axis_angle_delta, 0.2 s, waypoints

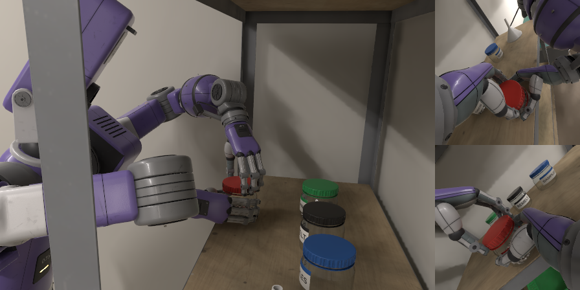R 417 225 42, 54 82 -20, 84 -55 0, 73, tips 15 2 125, 21 90 125, 4 91 125, -13 93 121. L 410 221 84, 0 0 -100, -56 83 0, 72, tips 16 -6 125, 22 -93 126, 5 -93 126, -13 -88 122. Camera 531 -575 386, -20 94 -26, 98 22 2

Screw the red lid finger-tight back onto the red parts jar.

right position: -0.1 0.0 0.0; rotation: 0.00 -0.06 1.00 1.3; gripper: 7.3; thumb: 0.0 -0.1 0.0; index: 0.0 0.1 0.0; middle: 0.0 0.1 0.0; ring: 0.0 0.1 0.0
left position: 0.0 0.0 0.0; rotation: 0.02 0.06 -1.00 1.2; gripper: 7.1; thumb: -0.1 0.1 0.0; index: 0.0 -0.1 0.0; middle: 0.0 -0.1 0.0; ring: 0.0 0.0 0.0
